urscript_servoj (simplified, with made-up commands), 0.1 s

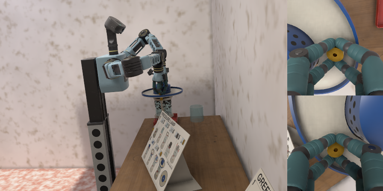R joints 102 64 -93 136 -78 82 -156, 340 -152 1088, 1 18 -98, 68 72 14, 0, tips 19 -5 131, 19 8 132, -19 6 131, -19 -7 131. L joints 136 28 -126 123 -54 53 144, 358 46 1088, -2 -18 -98, 29 94 -18, 0, tips 19 7 131, 19 -6 131, -19 -8 131, -19 6 131. Torso joints 774. Base. Camera 342 -1699 1414, -7 97 -21, 99 5 -9
right: servoj([1.7837, 1.1224, -1.6234, 2.3688, -1.3583, 1.4238, -2.7224])
right: rq_move(255)
right: set_thumb([0.019, -0.005, 0.131])
right: set_index([0.019, 0.008, 0.132])
right: set_middle([-0.019, 0.006, 0.131])
right: set_ring([-0.019, -0.007, 0.131])
left: servoj([2.3738, 0.4884, -2.2048, 2.1417, -0.9481, 0.9230, 2.5181])
left: rq_move(255)
left: set_thumb([0.019, 0.007, 0.131])
left: set_index([0.019, -0.006, 0.131])
left: set_middle([-0.019, -0.008, 0.131])
left: set_ring([-0.019, 0.006, 0.131])
set_torso([0.774])
set_base([0.000, 0.000, 0.0000])

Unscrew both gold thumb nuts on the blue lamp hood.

right: servoj([1.7847, 1.1217, -1.6134, 2.3694, -1.3557, 1.4310, -2.7514])
right: rq_move(241)
right: set_thumb([0.019, -0.013, 0.131])
right: set_index([0.019, 0.012, 0.131])
right: set_middle([-0.019, 0.013, 0.131])
right: set_ring([-0.019, -0.013, 0.131])
left: servoj([2.3847, 0.4863, -2.2099, 2.1399, -0.9333, 0.9235, 2.5397])
left: rq_move(241)
left: set_thumb([0.018, 0.013, 0.131])
left: set_index([0.019, -0.012, 0.131])
left: set_middle([-0.019, -0.012, 0.131])
left: set_ring([-0.019, 0.012, 0.131])
set_base([0.000, 0.000, 0.0001])
